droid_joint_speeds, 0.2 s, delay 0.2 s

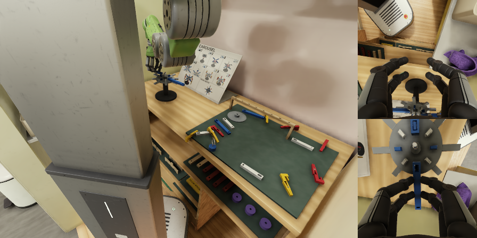R joints -26 46 25 32 133 130 9, 616 66 157, 0 -1 -100, -87 49 0, 8, tips 18 -12 145, 18 12 145, -18 12 145, -18 -12 145. L joints -9 -49 77 94 115 157 -1, 365 141 155, 10 -6 -99, 56 83 0, 38, tips 18 27 147, 18 -27 147, -18 -27 147, -18 27 147. Torso joints 750. Base. Camera -394 -249 558, 79 13 -60, 16 -99 0

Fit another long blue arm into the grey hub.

[0.05, -0.23, 0.15, 0.22, 0.09, 0.00, -0.03, 1.00, 0.000, 0.000, 0.000, 0.000, 0.000, 0.000, 0.000, 0.000, 0.000, 0.000, 0.000, 0.000, 0.00, 0.00, 0.00, 0.00, 0.00, 0.00, 0.00, 0.70, 0.000, 0.000, 0.000, 0.000, 0.000, 0.000, 0.000, 0.000, 0.000, 0.000, 0.000, 0.000, 0.000, 0.000, 0.000, 0.00]
